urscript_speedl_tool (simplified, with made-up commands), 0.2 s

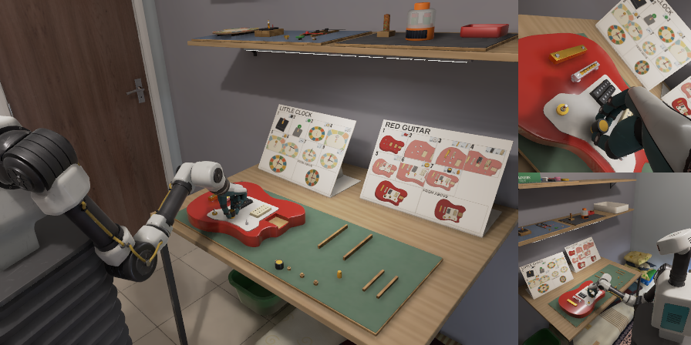R -138 649 1132, 4 100 4, 48 -5 88, 14, tips 18 31 124, 25 61 125, 7 59 124, -10 43 56, -22 42 51. Base. Camera 1504, -3 41 91, 100 8 0

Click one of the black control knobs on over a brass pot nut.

speedl(in_tool([-0.009, 0.008, -0.068, 0.00, 0.00, 0.00]), a=5)
rq_move(254)
set_thumb([-0.003, -0.038, 0.034])
set_index([0.007, 0.024, 0.014])
set_middle([-0.001, 0.018, 0.013])
set_ring([0.000, 0.000, 0.000])
set_little([0.000, 0.000, 0.000])
set_base([0.000, 0.000, 0.00])
